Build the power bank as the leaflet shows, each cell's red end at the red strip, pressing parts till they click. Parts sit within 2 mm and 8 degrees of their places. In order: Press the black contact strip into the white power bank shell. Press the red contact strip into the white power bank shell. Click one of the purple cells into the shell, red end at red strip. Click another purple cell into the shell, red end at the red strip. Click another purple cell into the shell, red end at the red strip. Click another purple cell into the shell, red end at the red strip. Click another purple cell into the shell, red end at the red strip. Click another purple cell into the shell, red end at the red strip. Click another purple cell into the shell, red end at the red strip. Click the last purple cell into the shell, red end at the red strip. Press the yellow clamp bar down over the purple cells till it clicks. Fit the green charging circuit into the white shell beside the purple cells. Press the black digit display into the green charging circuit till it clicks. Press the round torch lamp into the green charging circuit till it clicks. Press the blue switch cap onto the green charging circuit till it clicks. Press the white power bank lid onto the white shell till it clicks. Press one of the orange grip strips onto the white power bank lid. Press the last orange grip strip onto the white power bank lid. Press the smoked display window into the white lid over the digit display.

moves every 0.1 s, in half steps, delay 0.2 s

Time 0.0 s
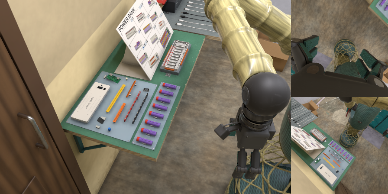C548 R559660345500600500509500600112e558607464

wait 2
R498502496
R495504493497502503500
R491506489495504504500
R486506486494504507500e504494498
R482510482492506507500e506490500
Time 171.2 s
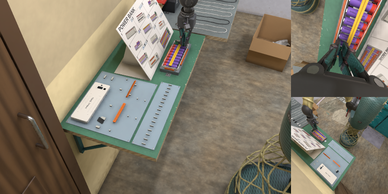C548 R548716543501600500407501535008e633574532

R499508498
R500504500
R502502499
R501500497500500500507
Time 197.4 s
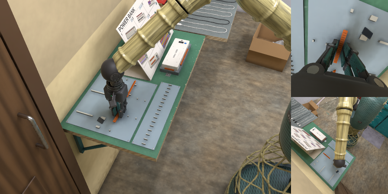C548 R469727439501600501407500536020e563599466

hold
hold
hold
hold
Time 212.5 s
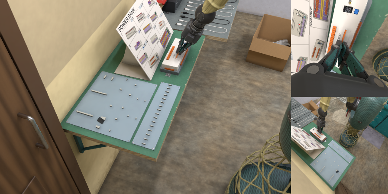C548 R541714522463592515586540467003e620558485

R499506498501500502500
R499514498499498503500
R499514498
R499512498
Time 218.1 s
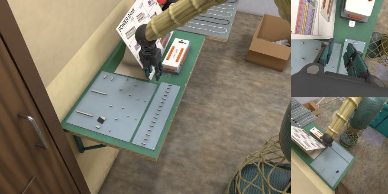C548 R505713479514598516588495453038e584580436

R420500427513508495500e449548519
R421502429513508495500e445556518
R419500429513508495500e442566511
R419500429513506495500e440576496
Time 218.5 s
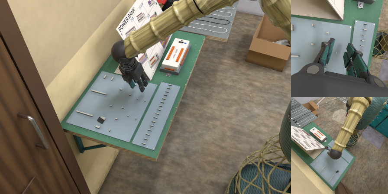C548 R488713462521594525585495447038e574589438

R421502429511506495500e442586479
R421502429509506496500e441594483
R424504432509504496500e444600484
R428508441507502497500
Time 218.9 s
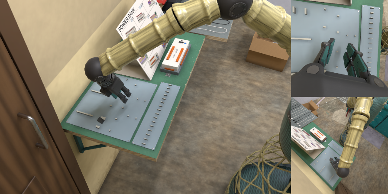C548 R470713447527590533581497442038e561606437

R442518448506502498500
R457526459504502498500
R476530478
R491526493
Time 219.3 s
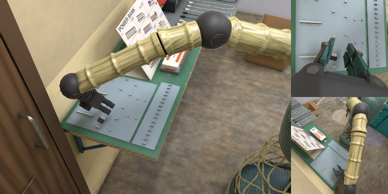C548 R454714434531587538579498439038e550628433

R500516500
hold
hold
hold
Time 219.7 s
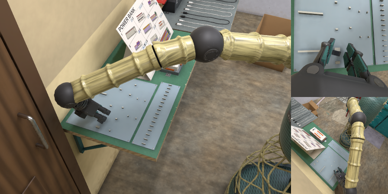C548 R451720431531587538579499439038e547637431

R499510503502502499500
R497520503502506499500
R496526502
R499522503
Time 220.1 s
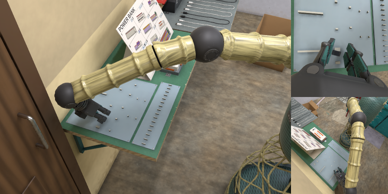C548 R451720431531587539579499439038e547638431

R502512499
R502506499
R500504500
hold
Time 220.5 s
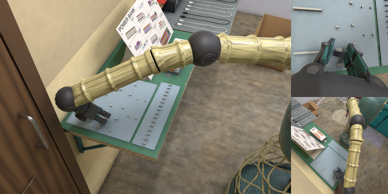C548 R451725432532587538578499437038e546642431

hold
R500498500500500500489
R500500500
hold
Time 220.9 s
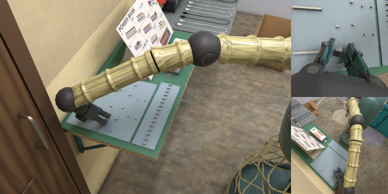C548 R451725432532587538578499437038e546642431

R502502499
hold
hold
R500500500500500500513
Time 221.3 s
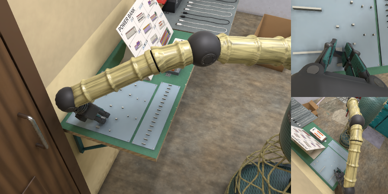C548 R451725432532587538578499437027e546642431

hold
hold
hold
hold
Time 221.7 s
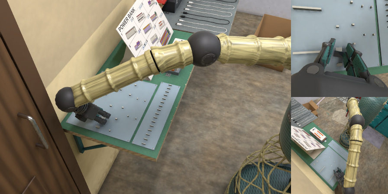C548 R451725432532587538578499437041e546642431

R500490500
R500482500
R502484499
hold
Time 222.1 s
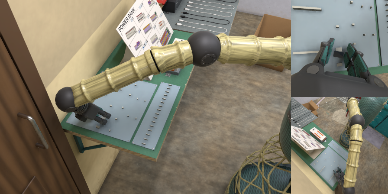C548 R451725432532587538578499437040e546642431

R500500500
hold
R500498500
R500494500
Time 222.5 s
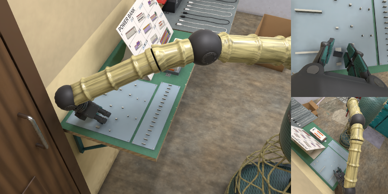C548 R451723432532587538578499437040e546641431

R500488500
R500482500
R500480500500500500497
hold
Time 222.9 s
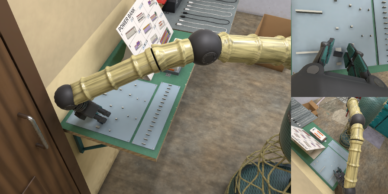C548 R451722432532587538578499437040e546640431

hold
hold
hold
R502500499
